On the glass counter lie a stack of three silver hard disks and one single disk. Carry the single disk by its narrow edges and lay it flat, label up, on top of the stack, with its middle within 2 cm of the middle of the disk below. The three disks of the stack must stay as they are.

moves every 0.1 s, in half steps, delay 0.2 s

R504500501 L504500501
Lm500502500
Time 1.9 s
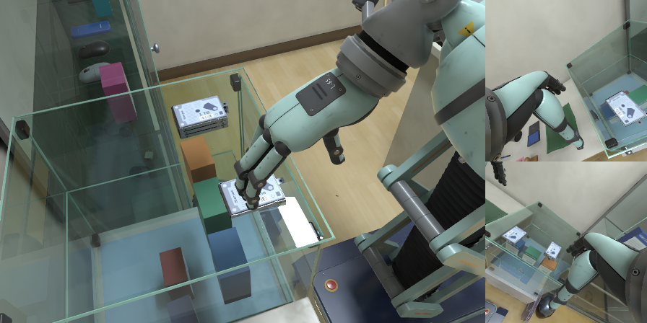C548 R525566417500600500406500467096t515488623i521606624m504606625r487607622e589540498 L510585321500600499594501533096t515512623i521394624m504394625r487393622e587569275

Li498500500m500519499r500511501
Li496500500m500544485r500542494
Li495500500m501556462r502564467
Lm502542456r503552448
Li498500500m502519468r503525455
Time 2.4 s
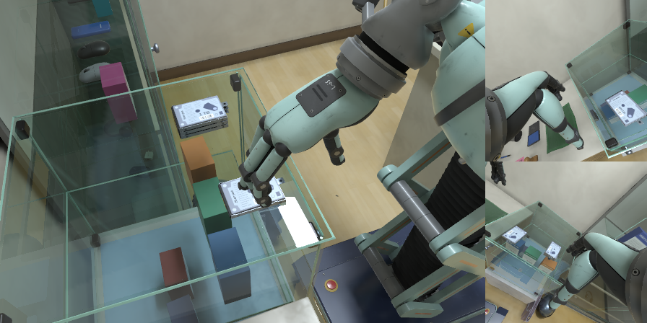C548 R525566417500600500406500467096t515488623i521606624m504606625r487607622e589540498 L510585321500600500594500533087t515512623i518395624m504426618r487421621e587569274

Lr501504475
Lm501502493
Lt500499500m500500495r500500496
L501500506500506502500
L500504512498514502500t500498501i500502501
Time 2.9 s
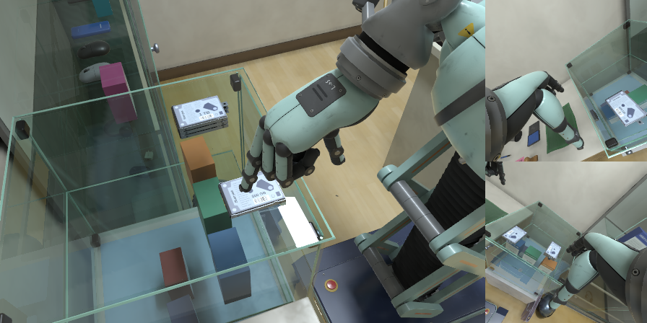C548 R525566417500600500406500467096t515488623i521606624m504606625r487607622e589540498 L510585321500600500594500533072t515512623i516395624m506457577r490460568e587569274

L496510520496524501500t500499500i500501500
L495516526493534503500t500499501i500502501
L492522533493538503500
L489524537493538503500t500499501i500503501
L489526539493538505500i500501500
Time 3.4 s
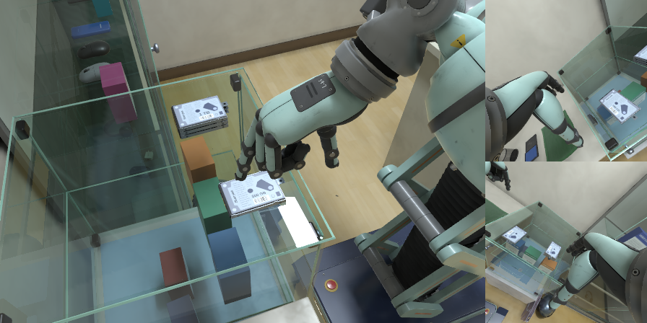C548 R525566417500600500406500467096t515488623i521606624m504606625r487607622e589540498 L509588326498600496599503514069t515510623i516396624m506456574r490460566e586572274

L489526539495538505500t500498501i500502501
L489528539495540503500t500499500i500499500
L489528539493540503500t500499500i500501500
L491530537493538503500i499500500e479526512
L491530537493538505500i500501500
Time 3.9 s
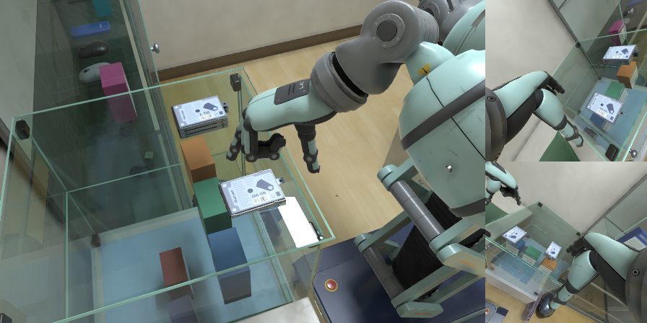C548 R525566417500600500406500467096t515488623i521606624m504606625r487607622e589540498 L505595335493599492598505479067t515509624i516398625m506456574r490460566e583578275

L492532533493538505500
L492534531495538503500i500501500
L492536529495538503500t500499500
L493538527493538503500i500501500
L495540526493538503500
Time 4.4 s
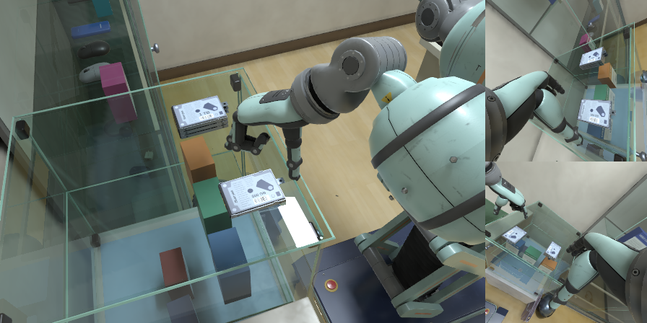C548 R525566417500600500406500467096t515488623i521606624m504606625r487607622e589540498 L501604344486598489584506447065t515508624i515399625m506456574r490460566e579584276

L496544522493538503500
L499544516493538505500
L500546510493538505500
L500544508495538503500
L503542505493538503500
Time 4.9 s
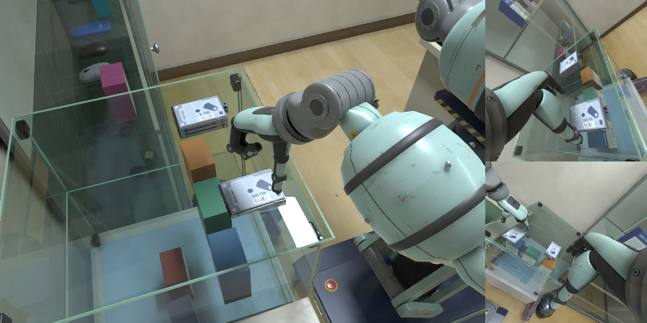C548 R525566417500600500406500467096t515488623i521606624m504606625r487607622e589540498 L499615349479597489561504421063t515506624i515400625m506456574r490460566e576592278

L504534503493534503500e492530509
L504528503495528503500e492522509
L504520501498518502500
L504514501
L504508501
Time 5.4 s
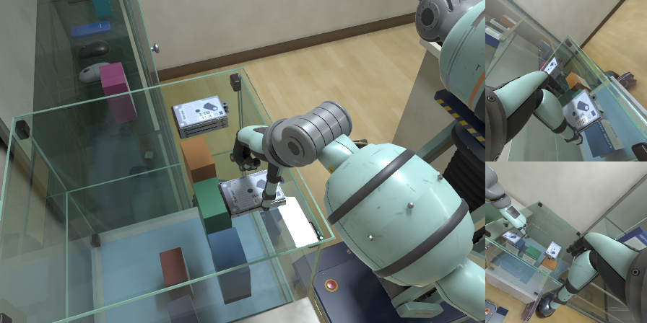C548 R525566417500600500406500467096t515488623i521606624m504606625r487607622e589540498 L499625350474596491535501406063t515506624i515400625m506456574r490460566e576600278

L504502501500500500500
hold
hold
hold
hold
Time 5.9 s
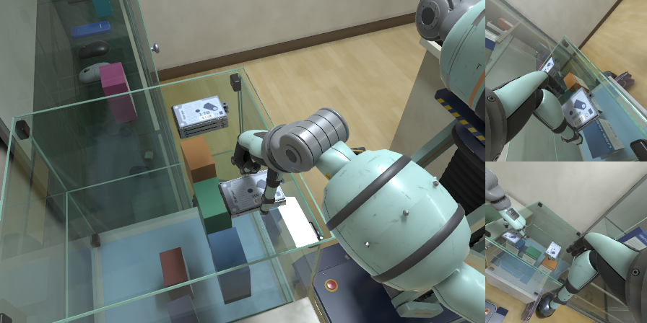C548 R525566417500600500406500467096t515488623i521606624m504606625r487607622e589540498 L499626350474596491533500406063t515506624i515400625m506456574r490460566e576601278

L506496503
hold
hold
hold
hold
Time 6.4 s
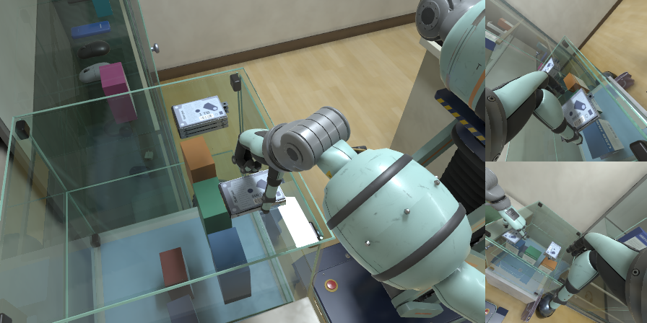C548 R525566417500600500406500467096t515488623i521606624m504606625r487607622e589540498 L499626350474596491533500406063t515506624i515400625m506456574r490460566e576601278

L503502496
L503506494
L503508493
L501508494
L501508496
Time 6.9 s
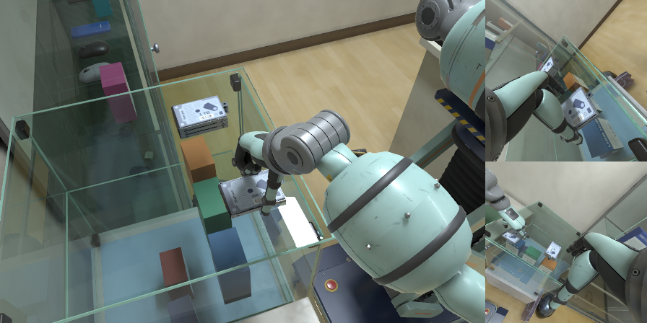C548 R525566417500600500406500467096t515488623i521606624m504606625r487607622e589540498 L499627349474596491533500406063t515506624i515400625m506456574r490460566e576601277

L502508498
L504508501
L504508501
L504508501
L504506501
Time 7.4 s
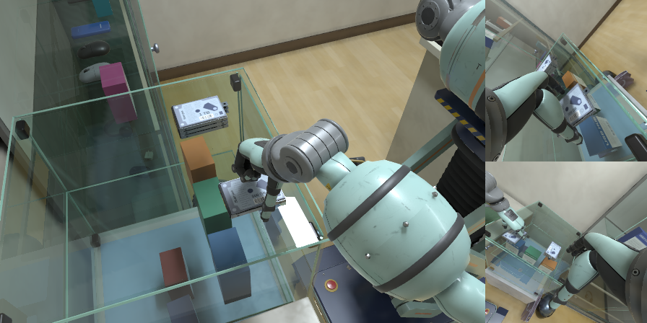C548 R525566417500600500406500467096t515488623i521606624m504606625r487607622e589540498 L499630348474596491533500406063t515506624i515400625m506456574r490460566e577603277

L504506503
L502506500
L504498501t500499500
R502500500
hold
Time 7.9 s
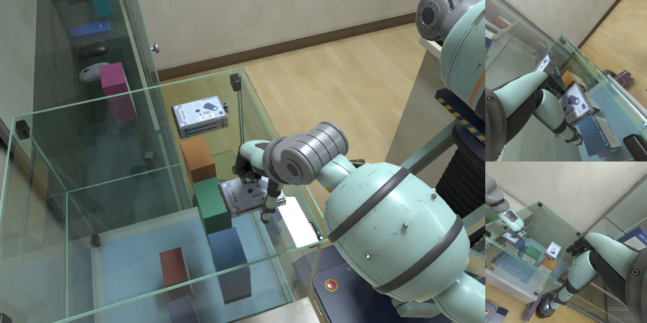C548 R525566417500600500406500467096t515488623i521606624m504606625r487607622e589540498 L499631348474596491533500406064t515507624i515400625m506456574r490460566e577604277

L502500500
hold
hold
L502502502
L502504502
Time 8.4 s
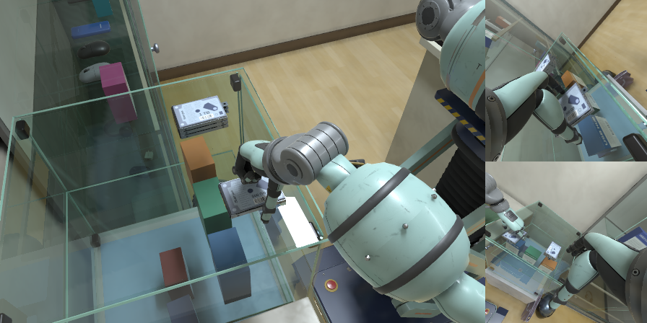C548 R525566417500600500406500467096t515488623i521606624m504606625r487607622e589540498 L499631348474596491533500406063t515506624i515400625m506456574r490460566e577604276

hold
hold
L502504500t501498501
L502504500498500500500t501497501i500502501
hold
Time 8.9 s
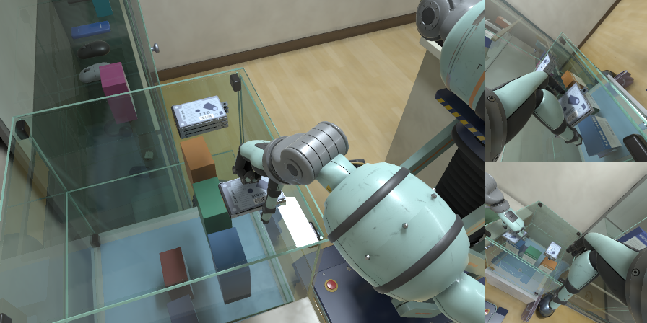C548 R525566417500600500406500467096t515488623i521606624m504606625r487607622e589540498 L499631348474596491533500406064t515507624i515400625m506456574r490460566e577604277

L502506500i500503501
Lt500493501i500508501m500500499r500499499
Lt501485502i501516502m500500497r500500497
Lt501476502i501525502
Lt502477501i502524501m500500497r500500497
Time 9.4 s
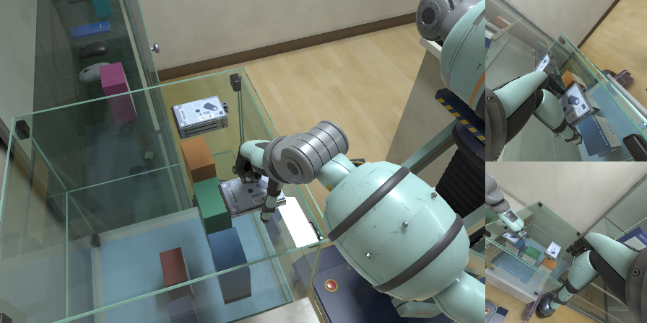C548 R525566417500600500406500467096t515488623i521606624m504606625r487607622e589540498 L499631348473596490533500406061t514505625i514402626m506456574r490460566e577604277

Lt502482500m500500497r500500497
L502510498t502483500i502518500m500500497r500500497
Li502518499m500500497r500500497
Lm500500497r500500497
Lm500500497
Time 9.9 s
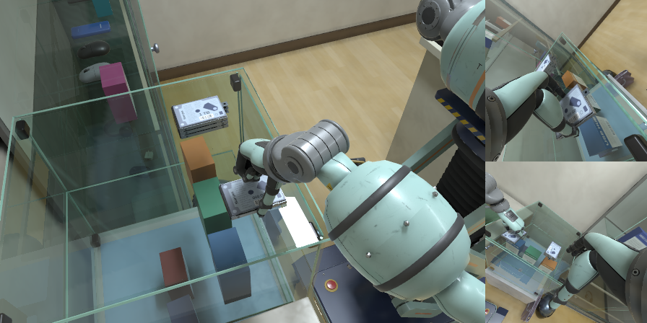C548 R525566417500600500406500467096t515488623i521606624m504606625r487607622e589540498 L499630348473596491533500406046t513495626i514412627m506456569r490460561e577603277

Lt503482499i502519499m500500497r500499497
hold
Lm500499497
L502502498500500498500r500499499
L502494498
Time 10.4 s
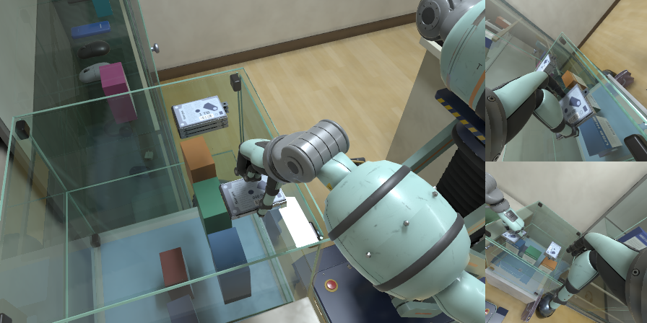C548 R525566417500600500406500467096t515488623i521606624m504606625r487607622e589540498 L499630348473596490533500406046t513495625i514412626m506456565r490459557e577603277

L502486500
L504474503t501483499i501518499r499499499
L504460503
L503452505t500483499i501517499
L495454517i501516499
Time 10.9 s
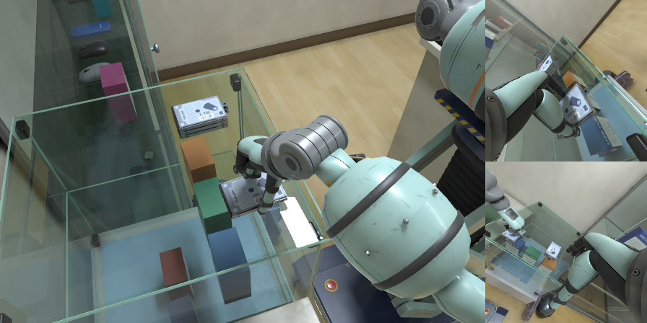C548 R525566417500600500406500467096t515488623i521606624m504606625r487607622e589540498 L499627348474596491533500406046t515495625i515413626m506455563r490458556e576602277

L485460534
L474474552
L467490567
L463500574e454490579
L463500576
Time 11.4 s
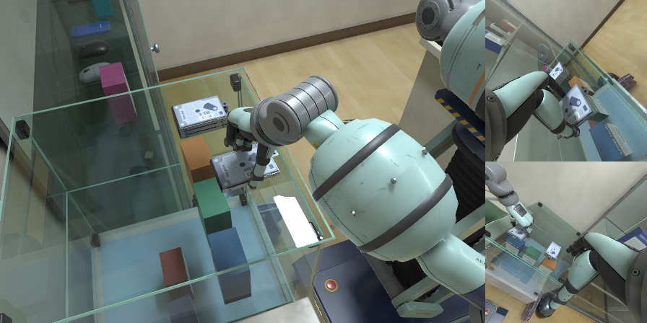C548 R525566417500600500406500467096t515488623i521606624m504606625r487607622e589540498 L494618356474596491533500406046t515495625i515413626m506455563r489457555e572597284

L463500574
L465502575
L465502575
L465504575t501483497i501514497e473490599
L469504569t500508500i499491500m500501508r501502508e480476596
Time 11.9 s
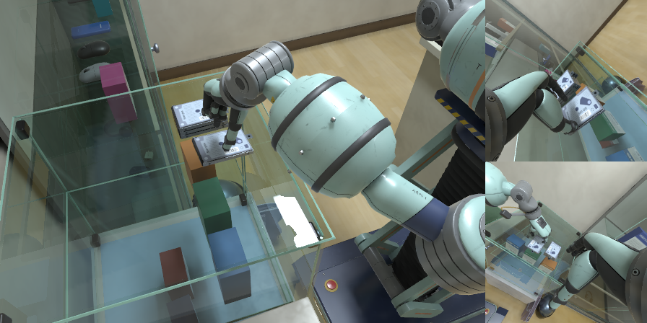C548 R525566417500600500406500467096t515488623i521606624m504606625r487607622e589540498 L484619375475596491533500406026t515482625i516426626m506455563r489457555e562594303

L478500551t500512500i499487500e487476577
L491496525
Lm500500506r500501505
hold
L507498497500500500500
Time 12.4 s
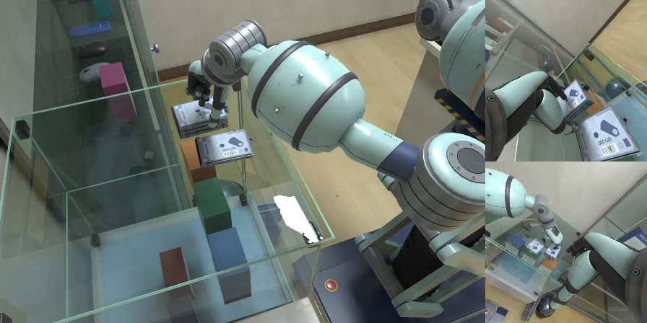C548 R525566417500600500406500467096t515488623i521606624m504606625r487607622e589540498 L477620388474596490533499406036t515488624i515418625m506456571r490459563e559588320

L509498496t500504500i500497500
R504500503 L514498490500502500500t500507500i500493500e500502498
L517498483500504500500t500510500i500490500e502496490
L519496477500506502500t500511500i500489500
L519498475t500511500i500490500
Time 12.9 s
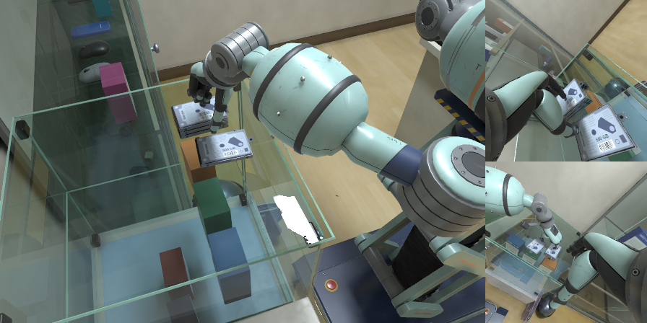C548 R525567417500600500406500467096t515488623i521606624m504606625r487607622e589540498 L478620386474596491532500405044t515493624i515413625m506456575r490460566e559587318

L521500477500504500500
L521498477500504498500
L521498475502506500500
L521500475
L519504475500504500500
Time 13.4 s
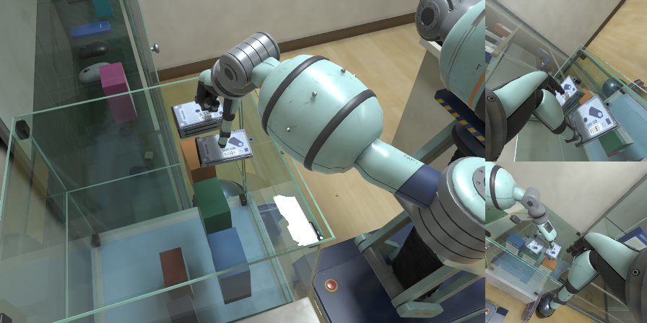C548 R525567417500600500406500467096t515488623i521606624m504606625r487607622e589540498 L482619380474596492528500404062t515506624i515401625m506456575r490460566e561587310

L516504479500504500500
L515506485500506500500
L512508490
L509508494
hold
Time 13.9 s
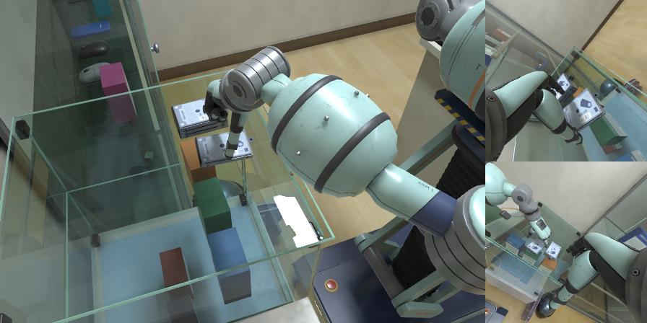C548 R525566417500600500406500467096t515488623i521606624m504606625r487607622e589540498 L486621375473596494524501403063t515506624i515401625m506456575r490460566e563589302

hold
L504498503500502500500
hold
hold
L504500501
